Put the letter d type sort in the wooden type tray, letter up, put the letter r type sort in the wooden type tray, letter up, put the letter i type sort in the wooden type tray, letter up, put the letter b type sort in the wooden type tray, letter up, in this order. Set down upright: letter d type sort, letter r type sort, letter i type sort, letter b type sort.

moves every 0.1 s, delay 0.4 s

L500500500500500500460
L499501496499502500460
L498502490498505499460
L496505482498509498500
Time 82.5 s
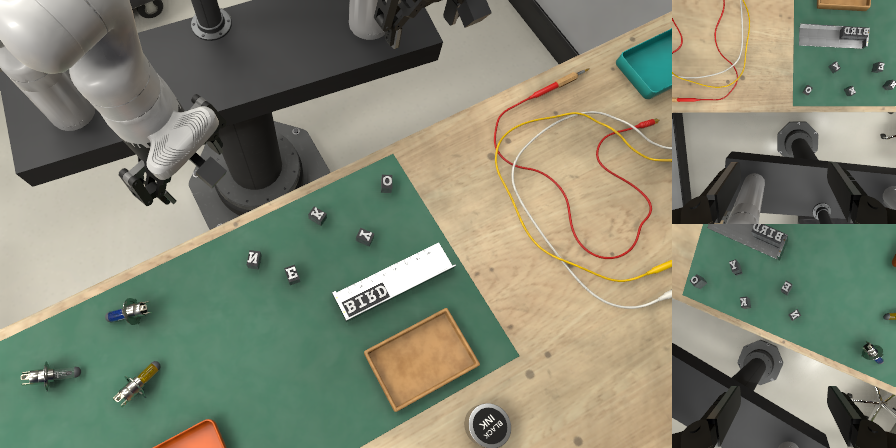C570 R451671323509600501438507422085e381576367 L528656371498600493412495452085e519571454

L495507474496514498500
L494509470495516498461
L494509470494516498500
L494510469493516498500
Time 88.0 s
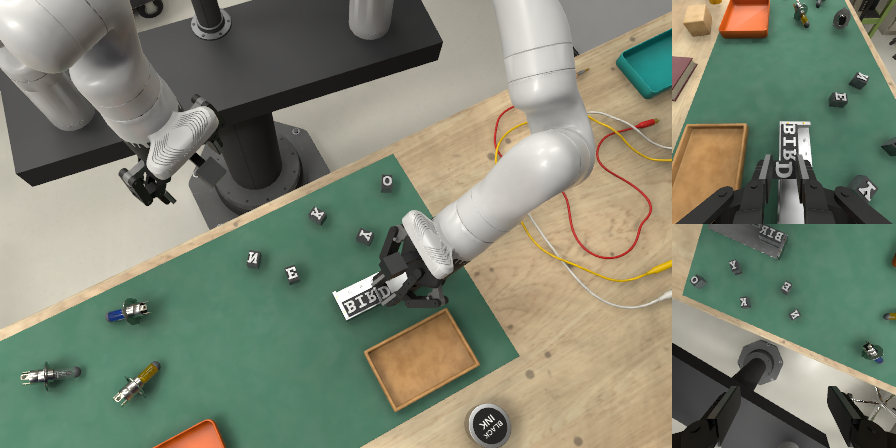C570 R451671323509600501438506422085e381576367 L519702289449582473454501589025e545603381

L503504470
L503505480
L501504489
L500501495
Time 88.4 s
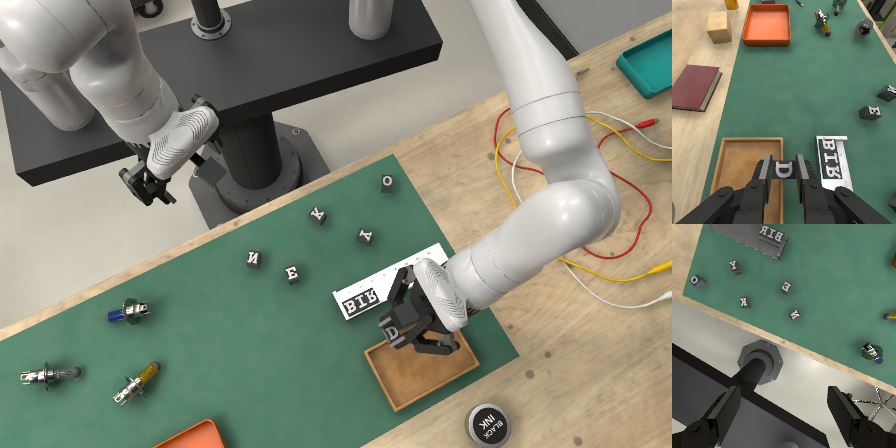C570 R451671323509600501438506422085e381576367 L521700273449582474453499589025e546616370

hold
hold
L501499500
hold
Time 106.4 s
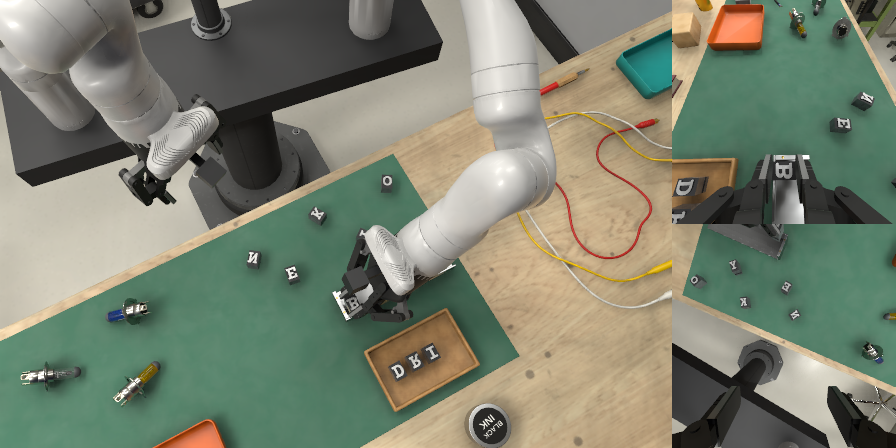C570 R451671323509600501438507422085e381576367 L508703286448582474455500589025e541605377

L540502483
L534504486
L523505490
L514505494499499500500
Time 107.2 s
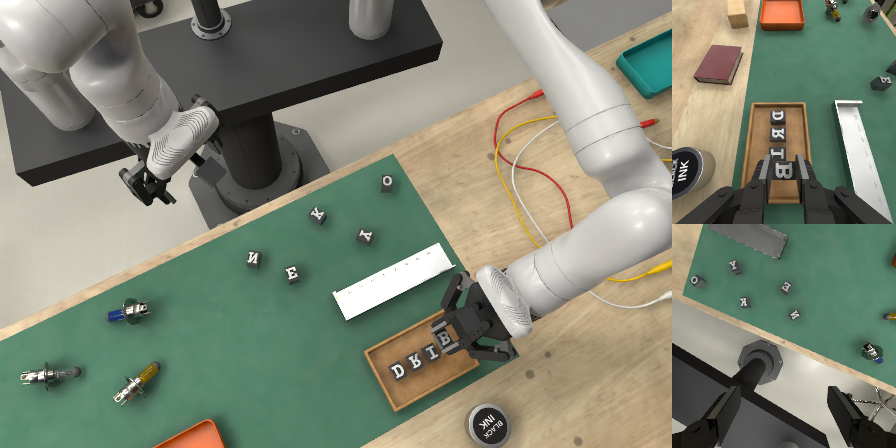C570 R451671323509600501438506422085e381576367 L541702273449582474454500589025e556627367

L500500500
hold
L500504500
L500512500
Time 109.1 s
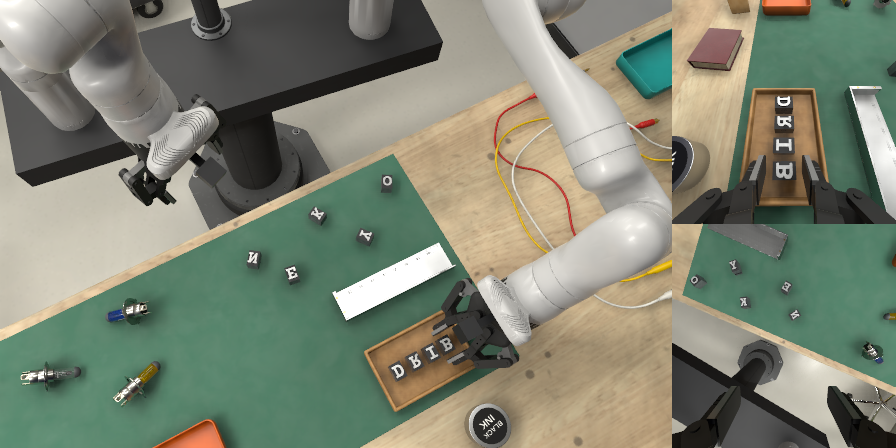C570 R451671323509600501438507422085e381576367 L542710272449582473453500588039e558630366

L507464521500500500540e498469519
L508460529500500500540
L510462530500500500540
L509470527501500500530
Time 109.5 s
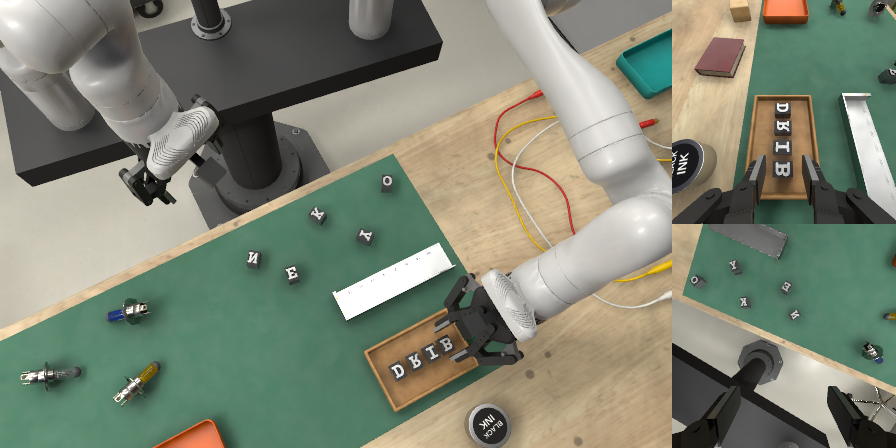C570 R451671322509600501438507422085e381576367 L543703273449582473453500588039e558627368

L504480519
L503485511
L502494505
L501499502
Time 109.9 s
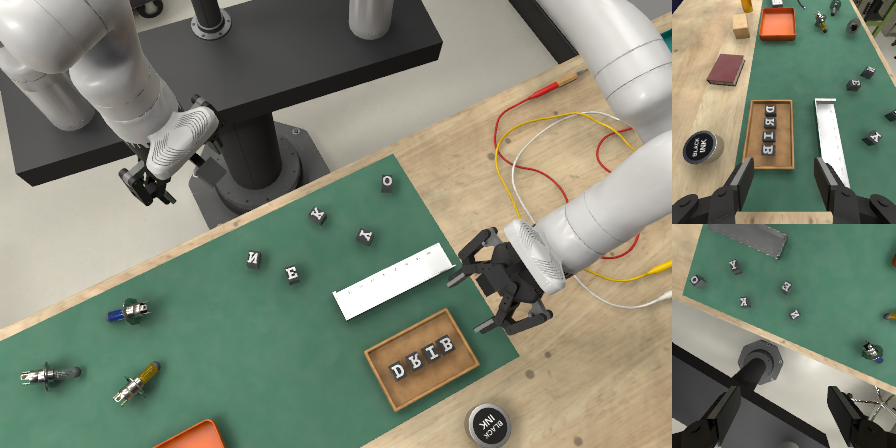C570 R451671323509600501438507422085e381576367 L546686284450582472453501588070e557612379

hold
hold
hold
hold
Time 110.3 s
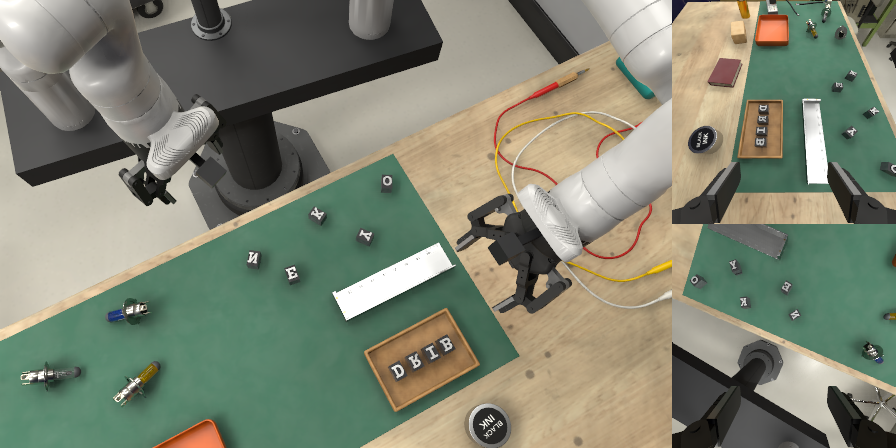C570 R451671323509600501438507422085e381576367 L548680290449582473453500588085e557607383

hold
hold
hold
hold
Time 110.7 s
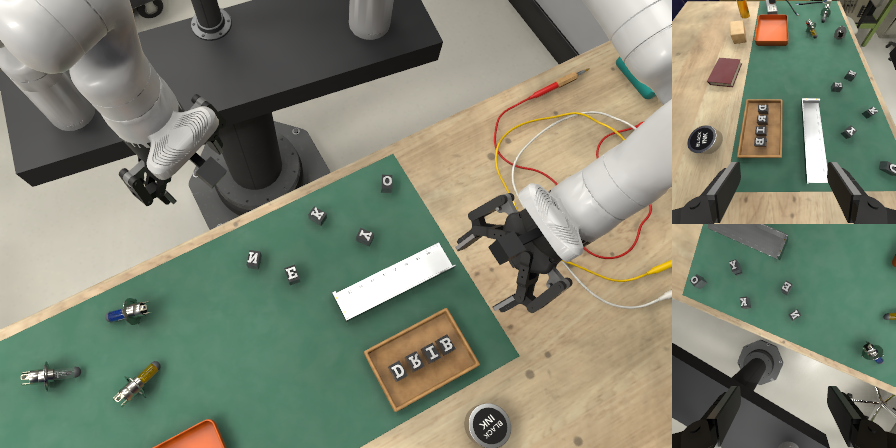C570 R451671323509600501438507422085e381576367 L548680290449582473453500588085e557607383

hold
hold
hold
hold
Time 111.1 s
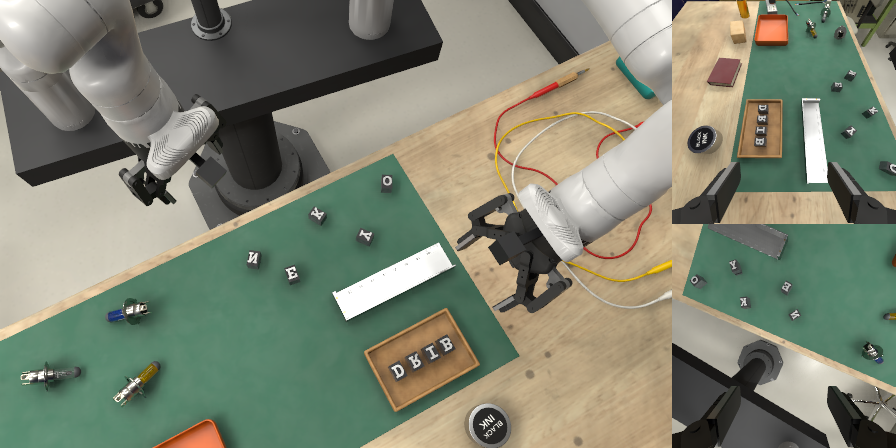C570 R451671323509600501438507422085e381576367 L548680290449582473453500588085e557607383

done
